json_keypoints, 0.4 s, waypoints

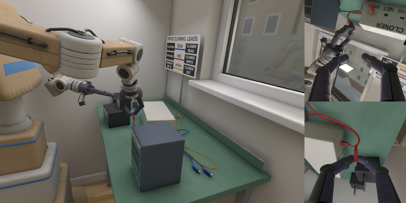R 491 -124 140, 18 39 -91, -98 12 -14, 2, tips 0 -9 145, 0 10 146. L 402 -29 205, 83 -54 -15, 47 82 -33, 27, tips 0 22 146, 0 -22 146. Base. Camera 301 -818 446, 35 88 -33, 93 -36 4
{"right": {"points": [469.2, -169.7, 248.7, 501.6, -124.9, 141.6, 479.5, -122.1, 138.5], "thumb": [0.0, -8.9, 145.4], "index": [0.0, 10.1, 146.2]}, "left": {"points": [302.4, 35.3, 222.7, 413.1, -9.8, 196.9, 391.1, -48.4, 212.6], "thumb": [0.0, 22.0, 146.0], "index": [0.0, -21.7, 146.4]}, "base": [0.0, 0.0, 0.000]}

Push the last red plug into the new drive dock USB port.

{"right": {"points": [458.0, -162.9, 279.2, 483.4, -96.1, 182.3, 465.9, -87.2, 185.8], "thumb": [0.0, 11.0, 134.4], "index": [0.0, -19.9, 128.2]}, "left": {"points": [295.2, 35.3, 228.5, 407.4, -7.1, 204.3, 386.1, -46.1, 219.4], "index": [0.0, -21.4, 145.9]}}
